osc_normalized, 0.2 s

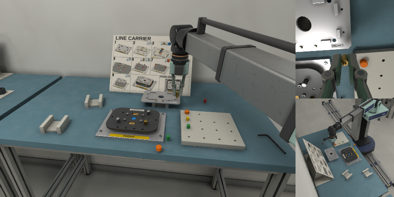R 359 -743 941, -1 0 -100, -100 4 1, 11. Base. Camera 385 -22 1279, 12 -88 -46, -99 -14 0

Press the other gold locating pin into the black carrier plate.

[0.264, 0.106, 0.000, 0.000, 0.000, 0.000, 1.00, 0.000, 0.000, 0.000]
